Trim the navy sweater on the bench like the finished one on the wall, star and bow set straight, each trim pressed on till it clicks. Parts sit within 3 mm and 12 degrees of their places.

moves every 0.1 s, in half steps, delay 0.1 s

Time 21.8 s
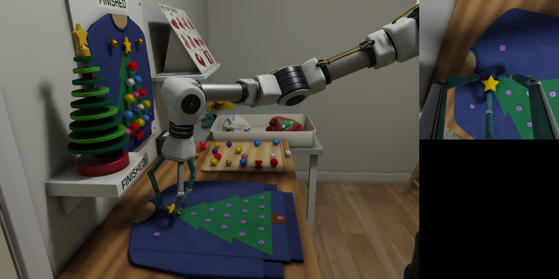C519 R471606428480598505595521477051t500468700i527516700m472516699e560538475

R504506498t500501500i499500500m500500501
Rt500504500i495497500m504497500
R502500498t500498501i504502501m498501501
Rt500503501i497498501m504498501
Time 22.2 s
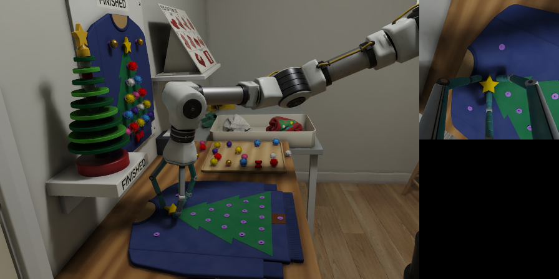C519 R471608428480598505595521477040t500473699i522513699m476514699e561539475

Rt500503501i497498501m503498501
Rt500505500i496498500m504498500
Rt500506500i495497500m505497500
Rt500506500i499500500m501499500
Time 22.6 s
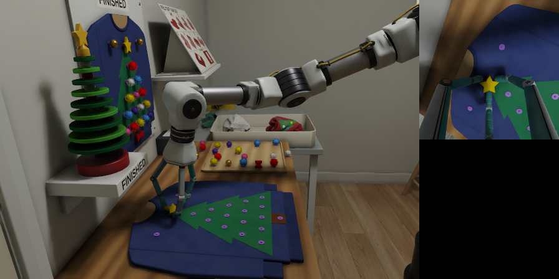C519 R471608428480598505595521477033t500476700i519511700m479512700e561539475

Rt500503499i495497498m506497498
Rt500507497i489494496m513492495
Rt500511495i483491493m520488492
Rt500512496i484494495m520487493
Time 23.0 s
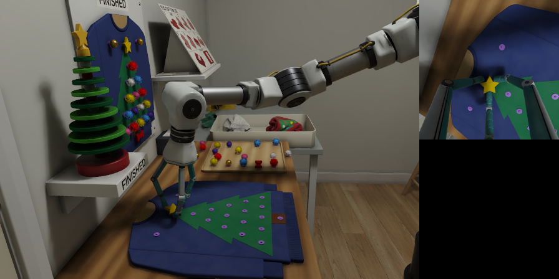C519 R471608428480598505595521477028t500480699i516508699m480512700e561539475

Rt500509497i487501497m519488493
Rt500507498i488505498m518488493
Ri487505497m518487493
hold
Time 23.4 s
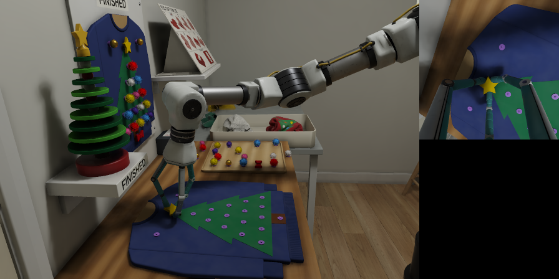C519 R471608428480598505595521477022t500484697i513504697m480512700e561539475

Rt500505499
R502494498500502500500i488503497m521488492
R502480498500508500500
R500466498500518500500i488504497
